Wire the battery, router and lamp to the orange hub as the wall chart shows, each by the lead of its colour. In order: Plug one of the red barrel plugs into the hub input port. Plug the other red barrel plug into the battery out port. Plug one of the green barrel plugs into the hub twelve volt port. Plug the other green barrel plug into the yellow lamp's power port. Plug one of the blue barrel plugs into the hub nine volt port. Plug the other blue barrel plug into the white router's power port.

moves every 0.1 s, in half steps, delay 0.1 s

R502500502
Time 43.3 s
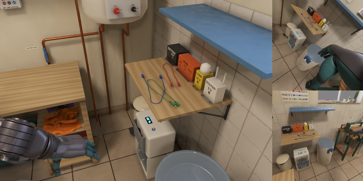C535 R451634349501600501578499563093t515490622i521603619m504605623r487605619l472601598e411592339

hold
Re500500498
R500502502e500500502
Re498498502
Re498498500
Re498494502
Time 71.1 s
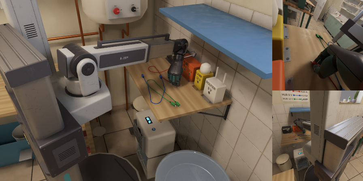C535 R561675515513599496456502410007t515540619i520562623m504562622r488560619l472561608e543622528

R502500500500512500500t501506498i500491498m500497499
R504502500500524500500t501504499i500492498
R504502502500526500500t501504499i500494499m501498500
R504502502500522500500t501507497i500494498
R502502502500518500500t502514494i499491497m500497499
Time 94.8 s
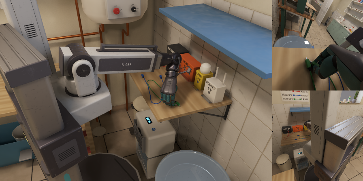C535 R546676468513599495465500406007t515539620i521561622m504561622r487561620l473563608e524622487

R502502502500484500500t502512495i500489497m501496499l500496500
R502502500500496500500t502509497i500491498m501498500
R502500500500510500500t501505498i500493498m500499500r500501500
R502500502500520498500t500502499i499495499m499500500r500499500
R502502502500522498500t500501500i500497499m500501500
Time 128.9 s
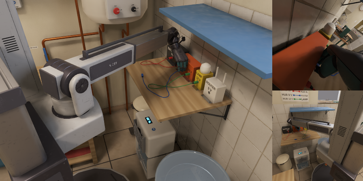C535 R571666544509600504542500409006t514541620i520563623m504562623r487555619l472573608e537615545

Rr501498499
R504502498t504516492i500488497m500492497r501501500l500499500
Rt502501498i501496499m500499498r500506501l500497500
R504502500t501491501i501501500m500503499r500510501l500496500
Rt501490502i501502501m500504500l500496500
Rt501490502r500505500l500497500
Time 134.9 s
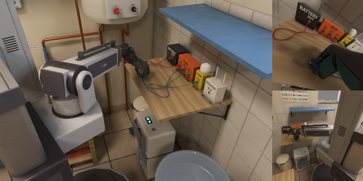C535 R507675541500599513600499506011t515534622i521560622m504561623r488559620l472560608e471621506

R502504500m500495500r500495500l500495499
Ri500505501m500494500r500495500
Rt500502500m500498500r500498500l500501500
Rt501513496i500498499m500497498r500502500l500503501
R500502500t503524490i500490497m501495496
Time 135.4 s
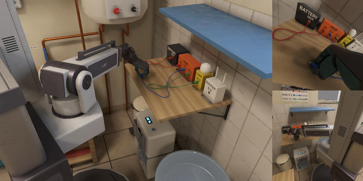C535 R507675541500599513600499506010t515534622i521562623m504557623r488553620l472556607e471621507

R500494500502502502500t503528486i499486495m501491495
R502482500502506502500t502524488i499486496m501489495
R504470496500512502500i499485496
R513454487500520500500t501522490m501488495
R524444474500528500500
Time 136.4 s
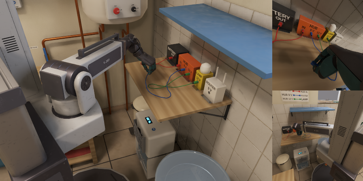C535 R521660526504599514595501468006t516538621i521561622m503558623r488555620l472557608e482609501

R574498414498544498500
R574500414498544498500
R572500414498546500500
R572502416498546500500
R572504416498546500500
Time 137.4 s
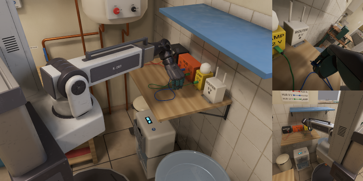C535 R560661479512599506539501408006t516538621i520561622m503558623r488555620l472557608e521610485

R557516451498520500500
R541516470
R526512484
R512506495t499514494i500490497m501490495
R506502499
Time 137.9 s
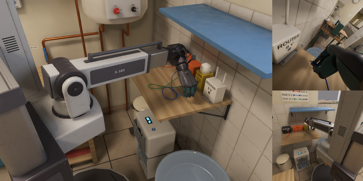C535 R570664472513599504531500405006t515538621i520561622m503558623r488555620l472557608e531613481

hold
Ri500491498
hold
hold
R514502503500496500500
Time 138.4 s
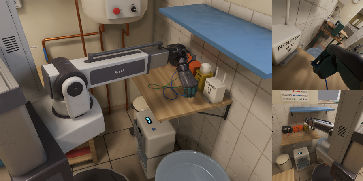C535 R570664472513599504531500405007t515536621i521560622m503557623r488555620l472557608e531613481

R530504507500490502500
R547508512500484502500
R555510515500482502500
R555508515500486502500t500517493
R551506515500490502500t500520491i499490497m502490495
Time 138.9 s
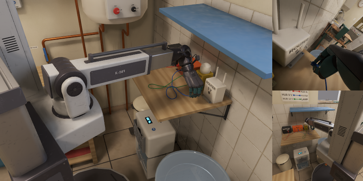C535 R581666475510599505542500409007t515536621i521559622m503557623r488555620l472557608e540614482

R541502512t500518493i499492498
R529500509t500515494i500493498m501491496
R522500506
R518500504t500516494
R516500503
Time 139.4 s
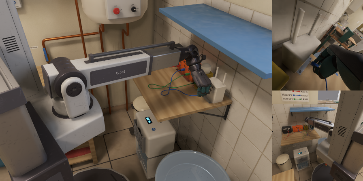C535 R588666477510599505544500410007t515536621i521559622m504558623r488555620l472557608e547615485

R514500505
R512500505
R510500503
Rt501519492i499491497m501490495
R506502503t502522490i499490497m501489495
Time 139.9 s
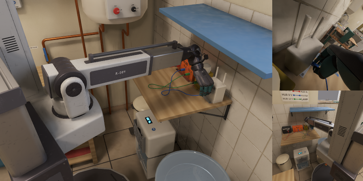C535 R591666478510599505544500410007t514536621i521559622m504558623r488555620l472557608e549615485

Rt503524488i499488496m501488494
hold
Rt504524489
hold
hold
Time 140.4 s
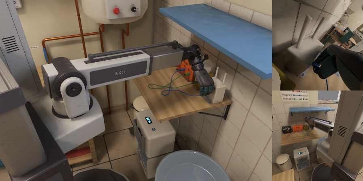C535 R591666478510599505544500410007t514537621i520559622m505558623r488555620l472557608e549615485

R510502505
R513502507
R517502508
R517502508
R517502508
R515502507t509523489
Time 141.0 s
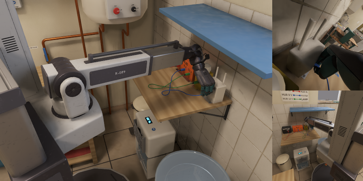C535 R593666478510599505544500410007t510537621i520559622m505558623r488555620l472557608e552615486

hold
R512504505500498498500t508526487m499490496
hold
hold
R506504503
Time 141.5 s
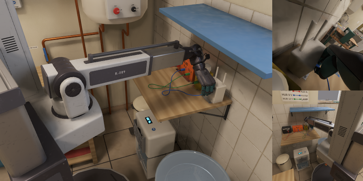C535 R593666479511599505544500410007t510537621i520559622m503559623r488555620l472557608e552615486

R502504500
R500504500
R498504500
R498502500
Rt505519491i500490497m501491496
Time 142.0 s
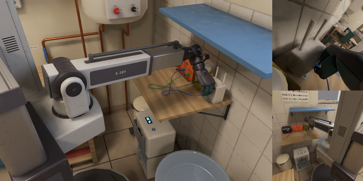C535 R593666479511599505544500410007t512538621i520560622m503559624r488555620l472557608e550615486

R502502500t501506498i500496499m500497499
R504502500t499500500i499500500m500501500
Rt499499500r500501500l500501500
Ri500501500m500501500r500502500l500502500
Rt500500499m500501500
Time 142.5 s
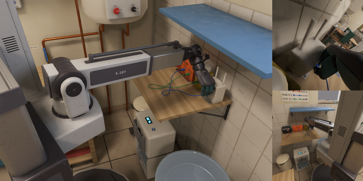C535 R593666479511599505544500410011t511535621i520562622m503560624r488557620l472558608e551615486

R500500500t500498500i500503500m500503500r500504500l500504500
R494492497t500496500i500505500m500504500r500504500l500505500
R483482492i500505500
R459478486t501497500m500503499r500503500l500504500
R440478480t503498500i501501500r500505500l500505500
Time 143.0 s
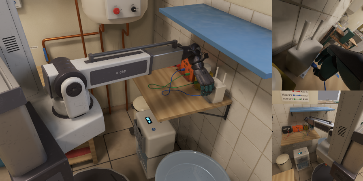C535 R588663477511599505545500410019t511531621i520567622m503565624r488561620l472564608e546613484

R432480478t503499501
R434484478i501499501m501500500
R449490483t501500501
R465494489t501500500i500498500l501500500
R484496495t501500500
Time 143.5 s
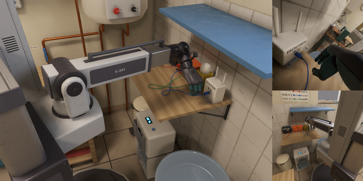C535 R573660472511599505545500411021t514530622i521566623m504566623r488565620l472568608e532609479

hold
R502500500
hold
hold
R484486497t500496500i500504500m500504500r500504500l500504500
R465468493t500492500i500508500m500507500r500508500l500507500
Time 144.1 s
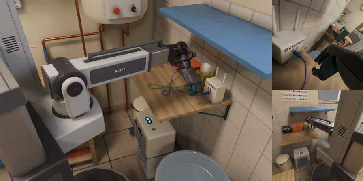C535 R572658472511599505545500410021t515529622i521566623m504566623r488566620l473568608e530608479

R443448489t500490500i500510500m500510500r500510500l500510499
R433440488t500491500i500509500m500509500r500509500l500509499
R435442488
R445450491
R461462492
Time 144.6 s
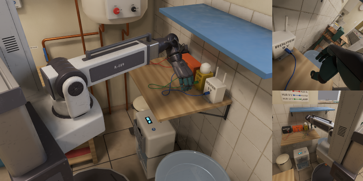C535 R555644469511599506545500410044t515518622i521577623m504578623r488578620l473580607e515596474

R474476496
R488488499
R498498500
hold
hold
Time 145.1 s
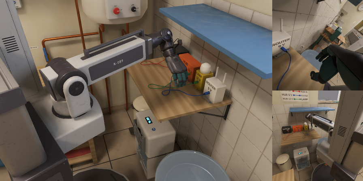C535 R552641468511599505545500411045t515518622i521577623m504578623r488578620l473580607e511594474

hold
hold
hold
hold
hold
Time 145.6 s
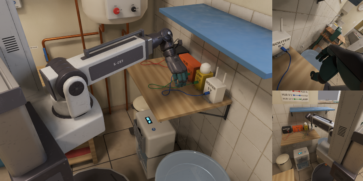C535 R552641468511599505545500411045t515518622i521577623m504578623r488578620l473580607e511594474

hold
hold
hold
hold
hold
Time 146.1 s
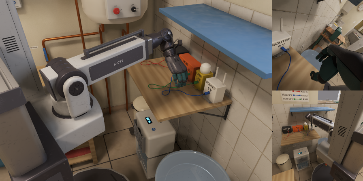C535 R552641468511599505545500411045t515518622i521577623m504578623r488578620l473580607e511594474

done
